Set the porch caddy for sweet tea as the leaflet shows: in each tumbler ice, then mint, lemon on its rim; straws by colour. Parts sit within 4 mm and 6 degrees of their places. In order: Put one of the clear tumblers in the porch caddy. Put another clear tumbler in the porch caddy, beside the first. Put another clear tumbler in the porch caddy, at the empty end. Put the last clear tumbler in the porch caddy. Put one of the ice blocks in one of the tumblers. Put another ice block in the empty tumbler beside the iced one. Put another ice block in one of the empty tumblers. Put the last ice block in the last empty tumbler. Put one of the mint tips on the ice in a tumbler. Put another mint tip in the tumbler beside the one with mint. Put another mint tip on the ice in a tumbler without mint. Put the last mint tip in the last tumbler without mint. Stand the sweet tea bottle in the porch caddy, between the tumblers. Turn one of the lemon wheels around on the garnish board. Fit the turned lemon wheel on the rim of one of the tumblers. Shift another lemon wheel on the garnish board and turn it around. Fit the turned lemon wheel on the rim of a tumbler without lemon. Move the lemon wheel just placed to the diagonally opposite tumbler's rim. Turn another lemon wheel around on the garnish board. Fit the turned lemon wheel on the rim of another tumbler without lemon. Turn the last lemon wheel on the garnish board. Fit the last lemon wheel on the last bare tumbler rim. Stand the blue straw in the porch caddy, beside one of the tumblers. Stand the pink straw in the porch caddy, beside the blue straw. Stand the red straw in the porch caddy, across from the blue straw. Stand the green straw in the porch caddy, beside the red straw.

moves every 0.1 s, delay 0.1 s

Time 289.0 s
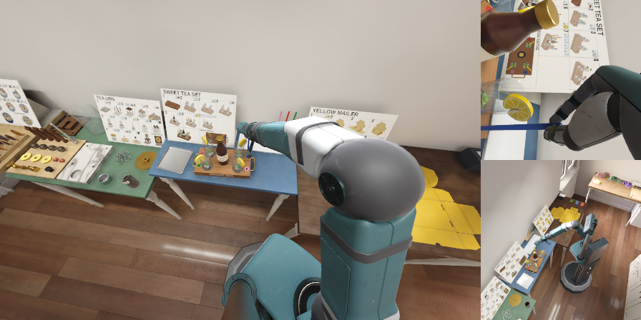C557 R509647378528588538428493569000t515537625i517555626m506545563e537547274 E544557

Rt503511496
R500502499
R500502499
R500503500
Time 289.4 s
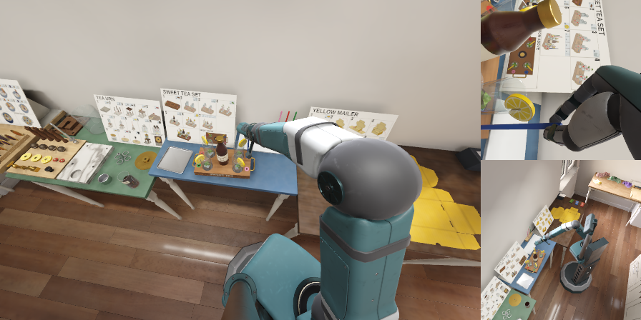C557 R509648378528588538428493569000t516537624i517555626m506545563e537547274 E544557

R500503500
R500503500
hold
R500500500500500500500
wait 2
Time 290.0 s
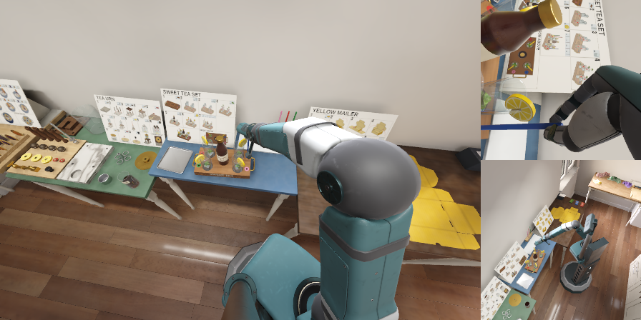C557 R509648378528588538428493569000t516537624i517555626m506545563e537548274 E544557

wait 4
R500499500
R501497500
hold
R500498500
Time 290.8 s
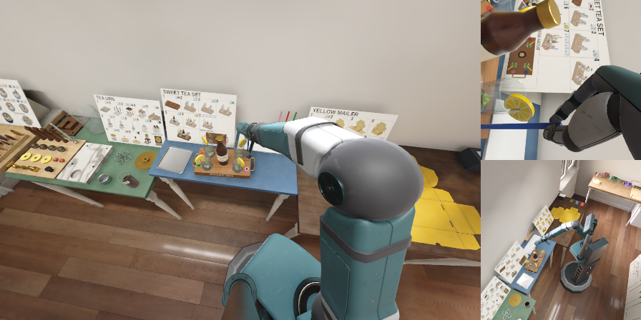C557 R509647378528588538428493569000t516537624i517555626m506545563e537547274 E544557

hold
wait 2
R501499500
R502499500
R502500500
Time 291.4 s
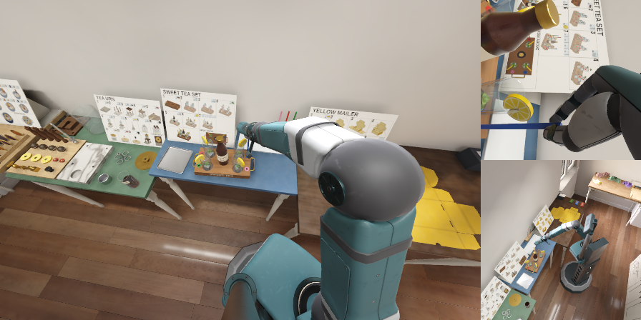C557 R509647378528588538428493569000t516537624i517555626m506545563e537547273 E544557

R501502500
hold
R500502500
R500502499
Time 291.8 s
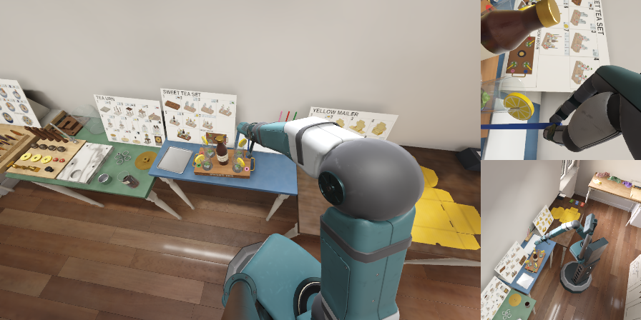C557 R510647378528588538428493570000t516537624i517555626m506545563e537547274 E544557

R500503499
hold
R501502500
hold
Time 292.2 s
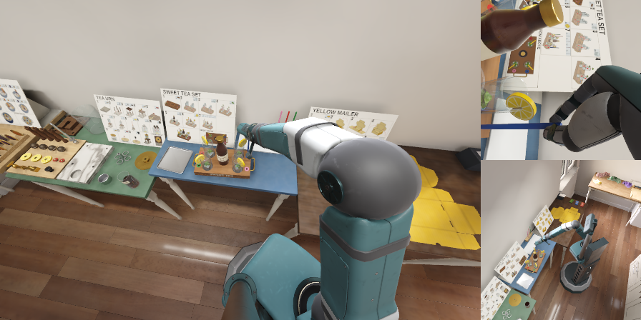C557 R510649378528588538428493570000t516537624i517555626m506545563e537548274 E544557

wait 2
R500500500
R500501500
hold
R500502500
